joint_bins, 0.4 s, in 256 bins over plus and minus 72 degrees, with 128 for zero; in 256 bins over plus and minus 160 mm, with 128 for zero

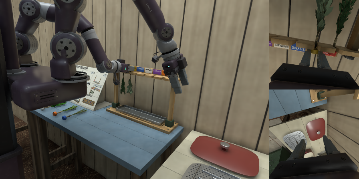R joints 45 3 36 103 -1 12 49, 364 -490 1120, 31 -31 -90, 95 0 32, 60. L joints -48 25 56 73 54 -65 -21, 536 -93 1129, 99 0 -15, -1 100 0, 25. Torso joints 831. Base. Camera -288 -724 1277, 78 56 -26, 59 -80 5

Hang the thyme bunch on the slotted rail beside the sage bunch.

128 128 128 128 128 128 128 163 127 126 129 129 129 128 130 107 128 128 128 128
